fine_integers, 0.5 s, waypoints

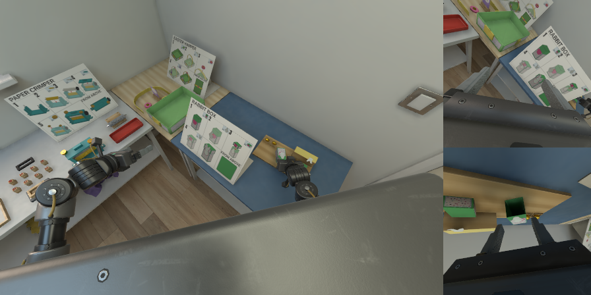R 445 -425 835, 70 -24 -67, 30 95 -3, 58. L 538 251 1024, 68 -46 -56, -31 -88 35, 110. Camera 117 -14 1626, 51 -11 -85, -21 -98 0
44543,-42503,83510,3363,22881,-1851,5843,53799,25108,102393,24247,-1955,11195,11000

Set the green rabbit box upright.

48013,-43656,79641,3510,22815,-1508,5842,53797,25063,102393,24249,-1956,11195,11000
